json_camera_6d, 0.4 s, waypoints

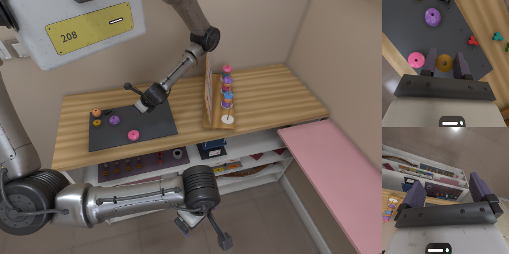R 18 239 582, -1 65 76, -73 52 -45, 94. L -247 -91 1011, -60 24 76, 46 -67 58, 37. Base. Camera 1679, 1 -65 -76
{"right": {"position": [0.018, 0.239, 0.582], "rotation": [0.687, 0.559, -0.465, -0.726, 0.517, -0.452], "gripper": 0.094}, "left": {"position": [-0.247, -0.091, 1.011], "rotation": [-0.652, -0.701, -0.290, 0.462, -0.670, 0.581], "gripper": 0.037}, "base": [0.000, 0.000, 0.000]}

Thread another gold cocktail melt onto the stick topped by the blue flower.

{"right": {"position": [0.018, 0.239, 0.582], "rotation": [0.687, 0.559, -0.464, -0.726, 0.517, -0.452], "gripper": 0.094}, "left": {"position": [-0.135, -0.148, 0.995], "rotation": [-0.682, -0.649, -0.338, 0.369, -0.704, 0.607], "gripper": 0.034}, "base": [0.000, 0.000, 0.000]}
